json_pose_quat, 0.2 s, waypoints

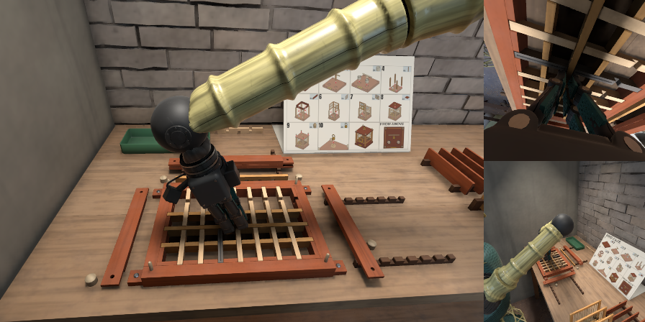R 558 74 46, -5 -37 -93, 99 -13 0, 8. Camera 190 154 450, 80 -20 -57, -21 -98 4
{"arm": {"position": [0.558, 0.074, 0.046], "rotation": [0.125, 0.739, 0.647, -0.143], "gripper": 0.008}}

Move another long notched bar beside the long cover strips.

{"arm": {"position": [0.558, 0.074, 0.060], "gripper": 0.000}}
